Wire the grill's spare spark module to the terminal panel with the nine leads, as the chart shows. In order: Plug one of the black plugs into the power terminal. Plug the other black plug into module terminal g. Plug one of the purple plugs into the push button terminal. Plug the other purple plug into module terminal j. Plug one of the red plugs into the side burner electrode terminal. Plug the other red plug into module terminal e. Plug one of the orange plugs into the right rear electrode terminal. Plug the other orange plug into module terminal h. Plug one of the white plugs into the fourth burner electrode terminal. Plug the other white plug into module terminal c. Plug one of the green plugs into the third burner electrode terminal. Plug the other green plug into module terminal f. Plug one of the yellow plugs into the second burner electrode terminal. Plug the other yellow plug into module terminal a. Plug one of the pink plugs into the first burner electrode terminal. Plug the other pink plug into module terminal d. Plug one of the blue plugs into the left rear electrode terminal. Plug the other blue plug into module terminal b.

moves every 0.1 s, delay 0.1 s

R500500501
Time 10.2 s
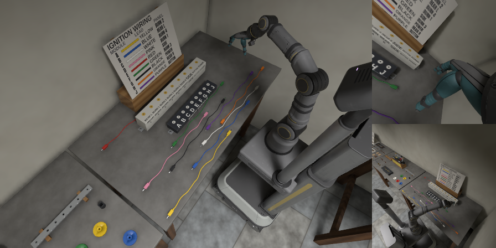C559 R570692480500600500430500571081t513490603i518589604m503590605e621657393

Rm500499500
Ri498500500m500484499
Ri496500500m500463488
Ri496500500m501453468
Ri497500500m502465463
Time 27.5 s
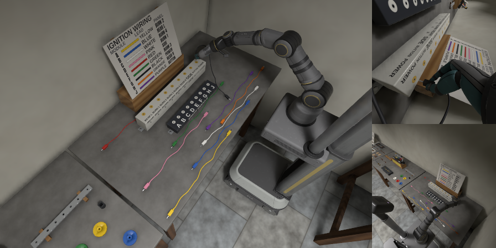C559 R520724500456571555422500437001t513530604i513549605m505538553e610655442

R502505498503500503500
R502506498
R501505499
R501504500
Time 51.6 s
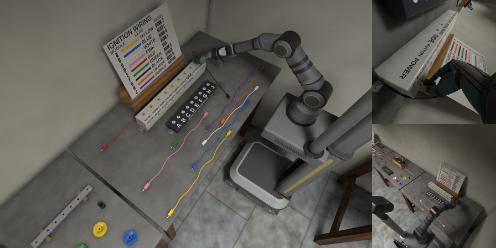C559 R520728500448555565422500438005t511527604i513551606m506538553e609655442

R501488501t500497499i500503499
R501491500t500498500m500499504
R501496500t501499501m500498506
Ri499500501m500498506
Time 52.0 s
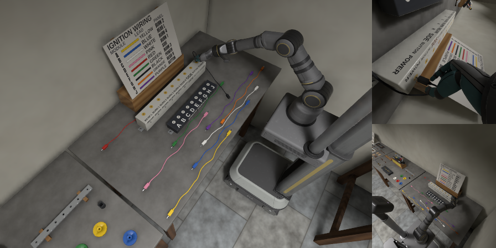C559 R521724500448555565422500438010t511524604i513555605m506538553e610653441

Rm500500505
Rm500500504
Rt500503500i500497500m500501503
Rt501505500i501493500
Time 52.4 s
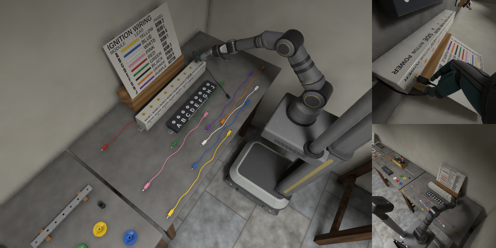C559 R521724500448555565422500438010t512523605i513555606m506536560e611653441

Rt501505500i501493500
Rt500505500i501493500
Rt500505500i501493499
Rt500505500i501493499
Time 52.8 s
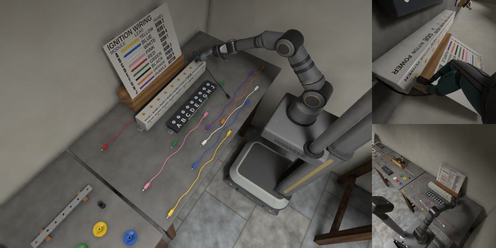C559 R521724500448555565422500438002t513528605i513548606m506537562e611653441

Rt500502500i500497500
R500503501t500507498i501491497
R499506501t501515495i503484494m500500497
R499509501t501512496i502488496
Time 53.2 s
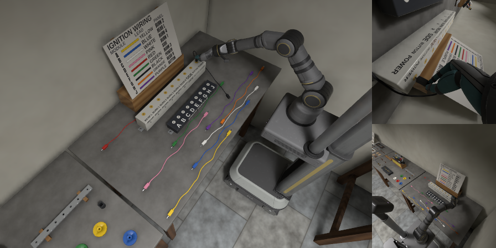C559 R521724500448555565422500438000t512530605i514545606m506537562e611653441

R500512501t502510497i501491497
R501515502t501512497i499492497m500500498
R501517503
R501519503
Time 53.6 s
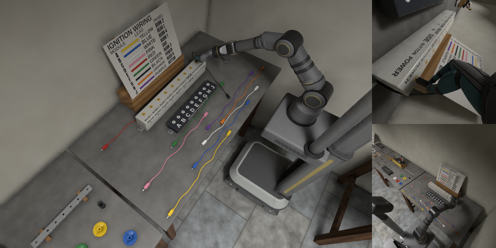C559 R521725500447554565422499437000t510530605i514542605m506537559e610654441

R501521504
R500518504
R500517504
R499510504
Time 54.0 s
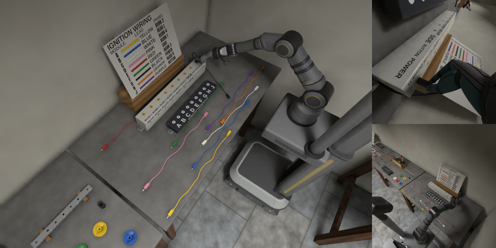C559 R521727499446553565422499437000t510530605i514543605m506537558e609655442

R500503504
R499498505
R500496504
R500496504
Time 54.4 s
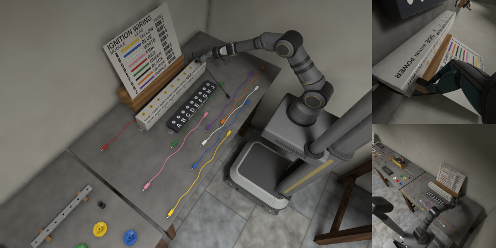C559 R521726499447555565422499437000t511531605i514543605m506537558e610654441

hold
hold
hold
R500500501500500500500
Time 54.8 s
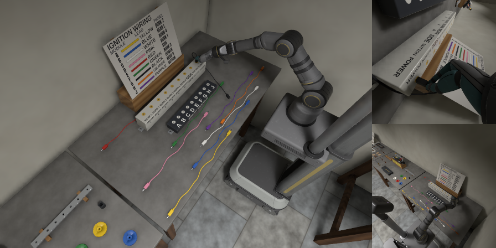C559 R521726500448556565422500437000t512531605i514542605m506537558e610653441

hold
hold
hold
R500500501
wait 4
R500498503t501505498i500499499m500500501
R500497504t501495499i499510501m500500503
Rt501489499i499517500m500500504
Rt500488499i498519500
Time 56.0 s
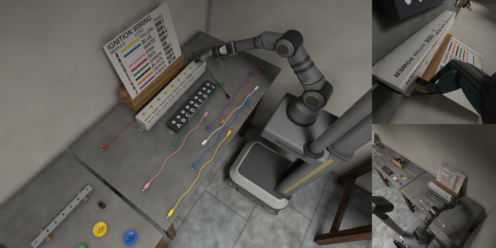C559 R521726500448556565422500437000t513530605i514542605m506537559e610653441

Rt500492500i499514498
Ri500506499
Ri500501500
hold
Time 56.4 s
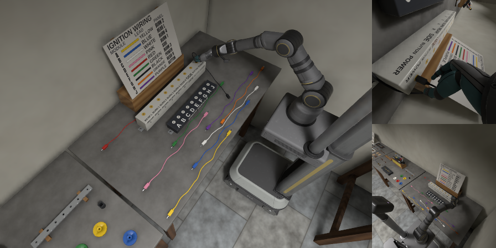C559 R521725500448556565422500438017t513519604i513560605m506537562e610653441

R501498499
R503496497i500499500
R507490492
R511485487
R515476482
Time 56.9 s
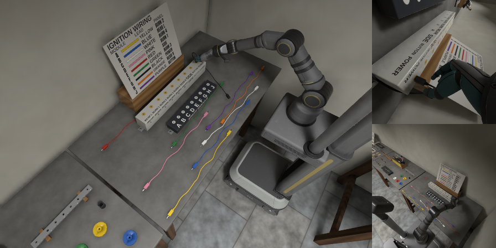C559 R522724499448556565422500437017t513519605i513559605m506537562e611652440

R518470478499500500500
R521468475497500498500
R523471475493501496500
R524479476489502493500
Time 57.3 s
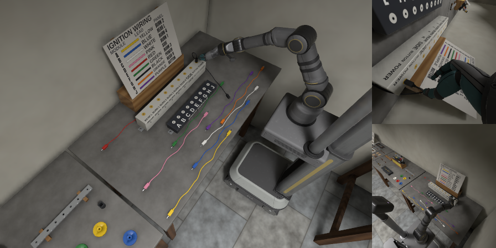C559 R528714492448556564422499438016t513519605i513559605m506537562e618642434

R525487478485502491500
R524493479483502489500
R524496480481502488500
R524498481481502488500
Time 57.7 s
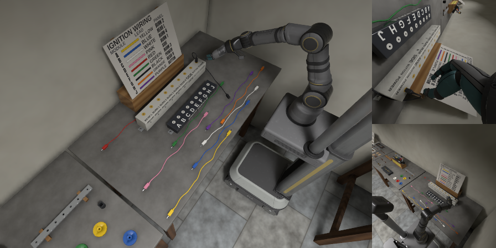C559 R537709483456571555420497439016t513519605i513559605m506537562e626636427

R524499480481503488500
R523499480481503488500
R523499481480503488500
R523499481480502488500
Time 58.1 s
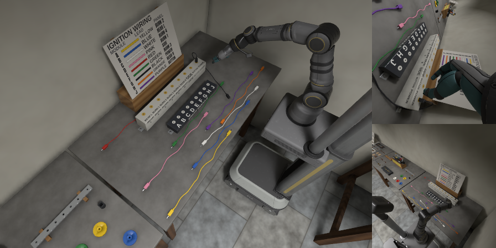C559 R545708476467585540418496442016t513519605i513559605m506537562e630633424

R524499481480502488500
R523500481481502488500
R521503483481503488500
R516508487481503488500
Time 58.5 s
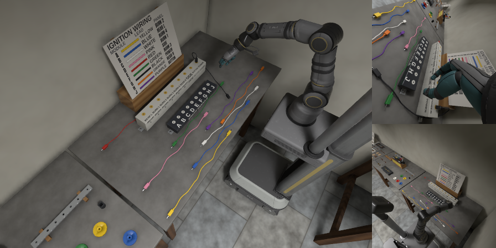C559 R555708467484597516416495446016t513519605i513559605m506537562e631633423

R512514490481502488500
R506521495481502488500
R503528497481502488500
R500531500481503488500
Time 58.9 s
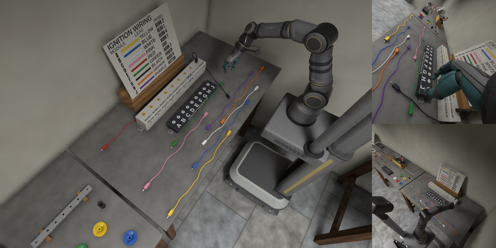C559 R561713462499600493413495450016t513519605i513559605m506537562e627635426

R499533500481503488500
R499533501481503489500
R499534500481502489500
R500534499483502490500
